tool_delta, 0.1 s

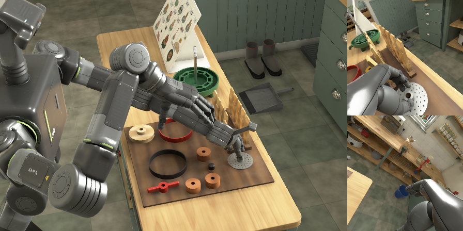R -5 843 1049, 7 100 -6, 100 -7 6, 96, tips 15 -12 123, 21 106 124, 4 106 125, -13 107 122, -28 104 102. L 181 1311 1451, 34 94 0, 0 0 -100, 23, tips 15 -28 124, 24 -65 125, 6 -66 125, -10 -40 66, -22 -39 60. Base. Camera 1357, -2 62 79, 100 4 0

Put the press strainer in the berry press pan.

R500500500500500500500 L496500513500500500493t500497500i500505500m500504500r500500500l501500500 B500500500
